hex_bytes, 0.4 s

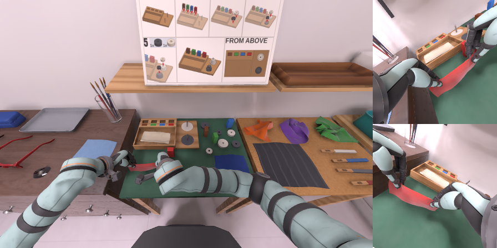R -117 497 210, -38 93 0, -1 0 100, 0, tips 13 45 103, 12 57 105, 5 38 53. L -218 498 217, 31 95 0, 1 -1 -100, 0, tips 13 -35 106, 14 -48 106, 5 -38 53. Base. Head 0 37. Camera 567, 0 75 66, 100 0 0

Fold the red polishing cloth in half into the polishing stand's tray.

86C8156F6800800800FE88017F380980080080080080080085C7E46EE800800800FFF800800800800800800800800800800800800800800
